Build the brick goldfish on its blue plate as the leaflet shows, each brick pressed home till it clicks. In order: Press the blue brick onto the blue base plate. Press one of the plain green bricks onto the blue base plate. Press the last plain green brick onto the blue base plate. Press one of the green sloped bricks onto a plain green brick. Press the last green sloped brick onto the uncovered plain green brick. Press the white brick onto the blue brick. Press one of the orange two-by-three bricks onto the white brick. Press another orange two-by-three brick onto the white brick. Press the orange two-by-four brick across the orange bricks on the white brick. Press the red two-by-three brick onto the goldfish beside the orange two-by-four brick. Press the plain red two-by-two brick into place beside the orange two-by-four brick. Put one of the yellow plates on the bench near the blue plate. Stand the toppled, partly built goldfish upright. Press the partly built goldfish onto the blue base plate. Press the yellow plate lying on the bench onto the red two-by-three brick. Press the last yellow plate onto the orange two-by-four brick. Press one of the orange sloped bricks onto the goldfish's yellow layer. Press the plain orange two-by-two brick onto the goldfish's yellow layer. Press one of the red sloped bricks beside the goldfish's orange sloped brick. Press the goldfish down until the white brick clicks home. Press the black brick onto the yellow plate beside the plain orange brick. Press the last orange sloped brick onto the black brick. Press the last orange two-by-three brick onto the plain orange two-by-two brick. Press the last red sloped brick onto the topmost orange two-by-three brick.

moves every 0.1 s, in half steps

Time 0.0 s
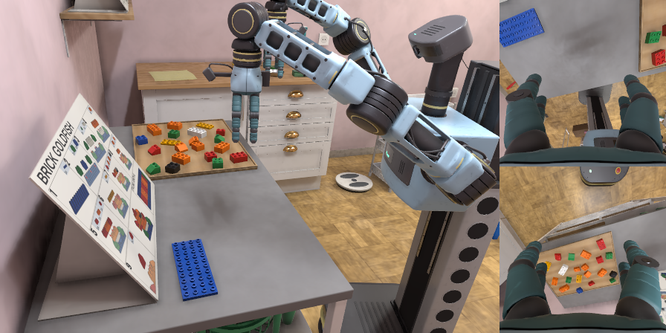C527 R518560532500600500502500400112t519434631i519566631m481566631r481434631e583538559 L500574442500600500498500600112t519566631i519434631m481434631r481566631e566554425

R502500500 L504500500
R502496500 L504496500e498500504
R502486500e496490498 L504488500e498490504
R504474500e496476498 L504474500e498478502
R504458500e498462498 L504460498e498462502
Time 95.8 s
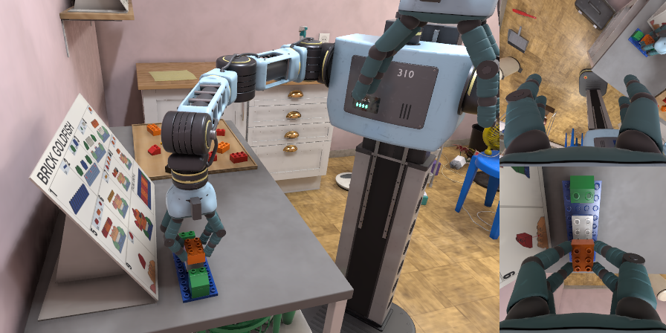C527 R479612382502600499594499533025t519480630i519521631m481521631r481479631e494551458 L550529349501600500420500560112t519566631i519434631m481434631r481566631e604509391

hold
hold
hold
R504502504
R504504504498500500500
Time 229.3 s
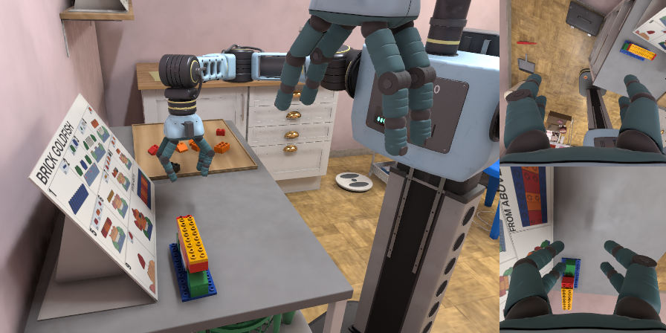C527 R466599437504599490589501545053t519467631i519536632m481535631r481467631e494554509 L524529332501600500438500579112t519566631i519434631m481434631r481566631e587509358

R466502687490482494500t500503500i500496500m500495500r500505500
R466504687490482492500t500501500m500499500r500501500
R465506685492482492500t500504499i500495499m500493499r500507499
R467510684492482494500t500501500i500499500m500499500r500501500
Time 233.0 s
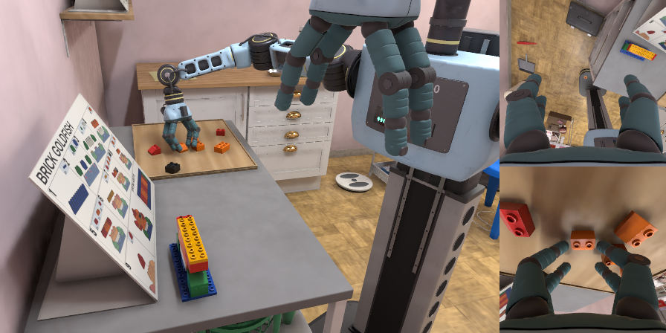C527 R450622521520595478572500569034t519475631i519526631m481525631r481475631e513548538 L524529332501600500438500579112t519566631i519434631m481434631r481566631e587509358

R502498500t500511500i500489500
Rt500503499i500495499m500495499r500505499
Rt500509495i500484494m500487494r500513494
Rt500517492i500472487m500477488r500523488
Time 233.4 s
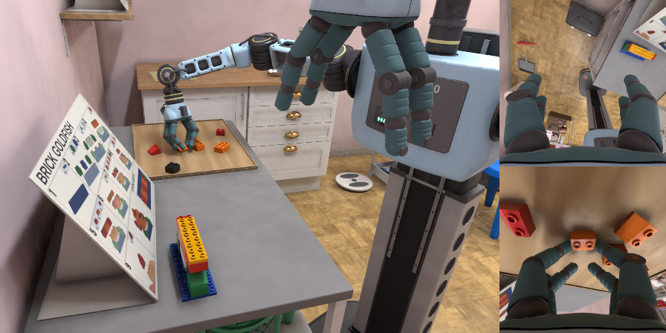C527 R450622521520595478572500569026t519479630i519522631m481512629r481488628e513548538 L524529332501600500438500579112t519566631i519434631m481434631r481566631e587509358

Rt500520491i500469485m500475487r500525487
Rt500522492i500468485
Rm500485492r500515492
Rt500521492
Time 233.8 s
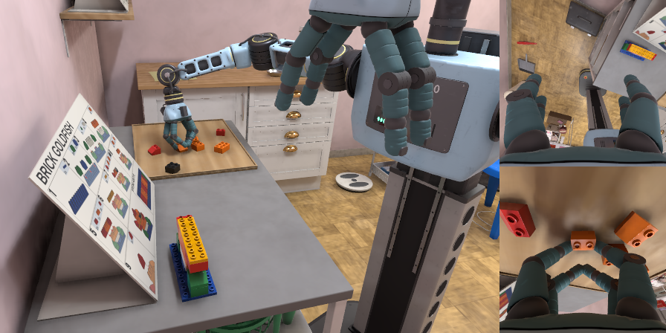C527 R450622521520595478572500569025t519480630i519522631m481505626r481495626e513548538 L524529332501600500438500579112t519566631i519434631m481434631r481566631e587509358

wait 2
R505472495
R506444482500502500500
R516418445500506500500
R524408402500510500500
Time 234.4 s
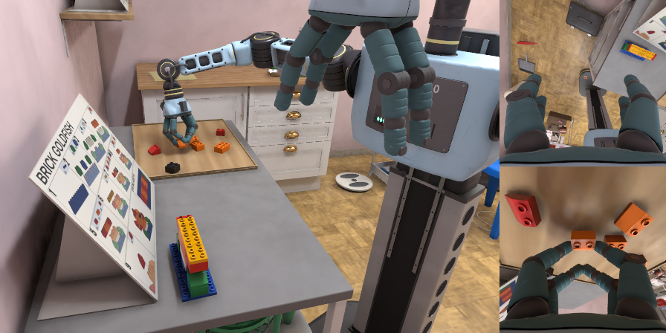C527 R450616519520596478573501568025t519480630i519522631m481505626r481495626e514547539 L524529332501600500438501579112t519566631i519434631m481434631r481566631e587509358

R533412363500512500500e511494510
R538422337500514500500
R540436322500516500500
R543446315498516499500
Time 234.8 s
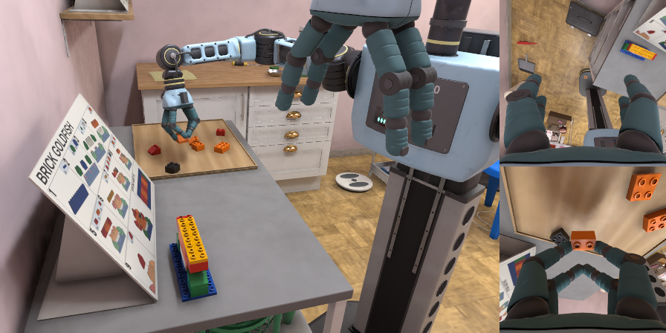C527 R455604496518596478578500563025t519480630i519522631m481505626r481495626e515546540 L524529332501600500438500579112t519566631i519434631m481434631r481566631e586510359

R544454313498516499500
R546460310498516499500i500467484
R545466309498516500500e435524435
R545470309498518500500e430522422
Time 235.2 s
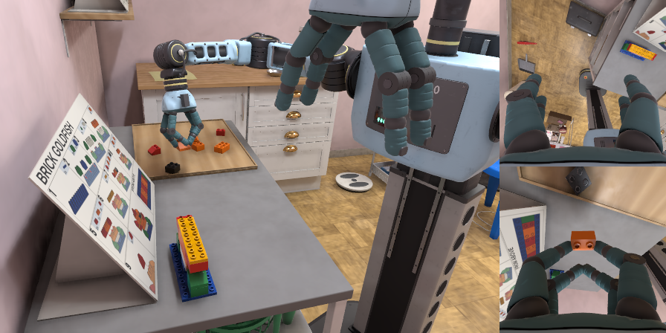C527 R461597468516596476583500556025t519480630i519522631m481505626r481495626e508549533 L524529332501600500438501579112t519566631i519434631m481434631r481566631e586510358

R545474309498518500500e429520408
R547476308498518500500e430518393
R545480309498516500500
R545482307498516500500
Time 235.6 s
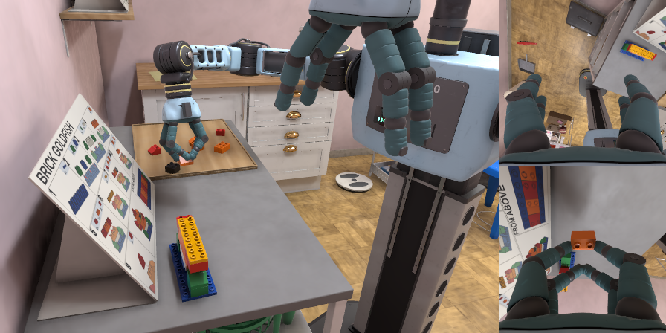C527 R467594438513596475588500548025t519480630i519522631m481505626r481495626e497552518 L524529332501600500438501579112t519566631i519434631m481434631r481566631e587509358

R547484306498516500500
R547488306498518500500
R547490306498518500500
R545496309498518500500
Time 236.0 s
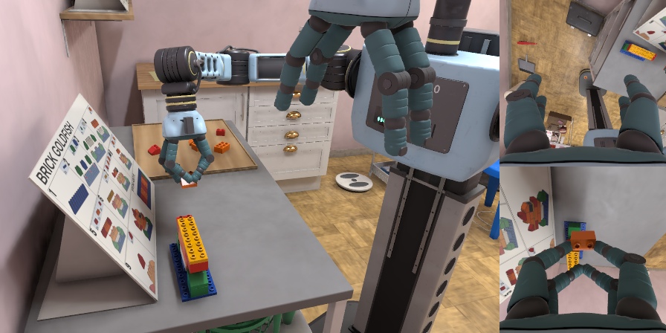C527 R473592409512596474591500540025t519480630i519522631m481505626r481495626e490554495 L524529332501600500438501579112t519566631i519434631m481434631r481566631e587509358

R544500321499516502500
R540506340499514502500
R532512375499512502500
R524518410
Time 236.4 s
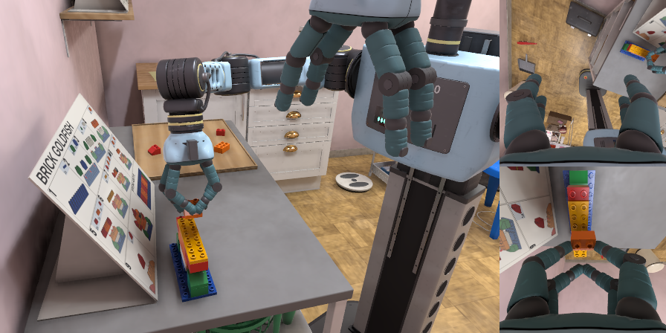C527 R479592383510596474594500533025t519480630i519522631m481505626r481495626e491553472 L524529331501600500438500579112t519566631i519434631m481434631r481566631e587509358

R514514447497506503500
hold
hold
hold
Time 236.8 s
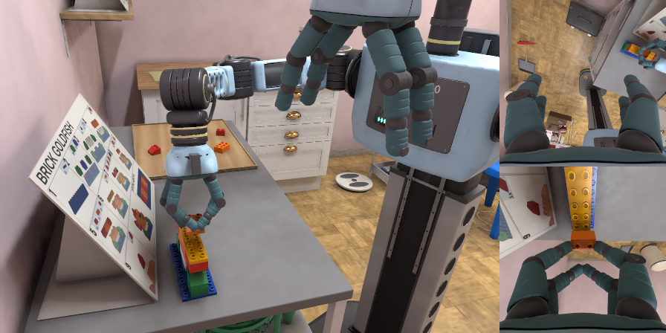C527 R481594377508596472595501531025t519480630i519522631m481505626r481495626e492554466 L524529331501600500438500579112t519566631i519434631m481434631r481566631e587509358

hold
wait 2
R500500502
R501500504
hold
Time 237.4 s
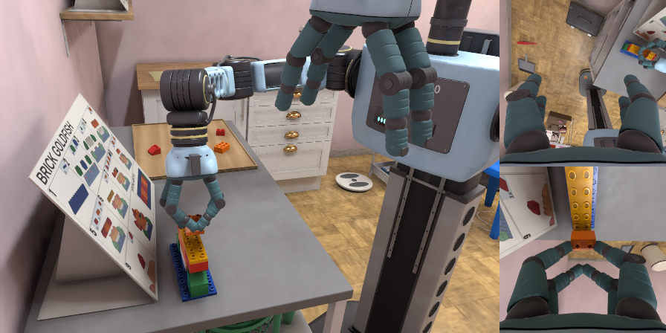C527 R480594377508596472595501531025t519480630i519522631m481505626r481495626e492554466 L524529331501600500438500579112t519566631i519434631m481434631r481566631e587509358

hold
hold
R500514500503496497500
R498528499505494495500
R500536498505494495500
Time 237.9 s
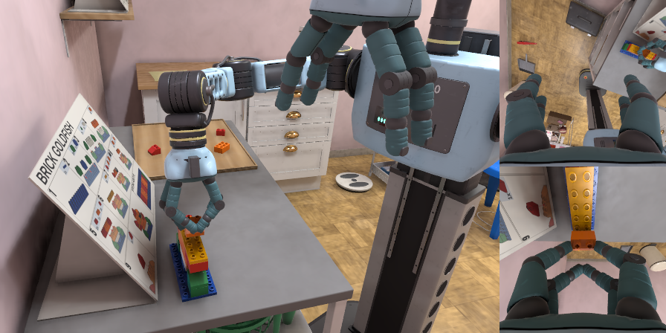C527 R480596377509596473595500532025t519480630i519522631m481505626r481495626e493554465 L524529331501600500438500579112t519566631i519434631m481434631r481566631e587509358

R500532500503496497500
R500524502
R502514501
R502510501
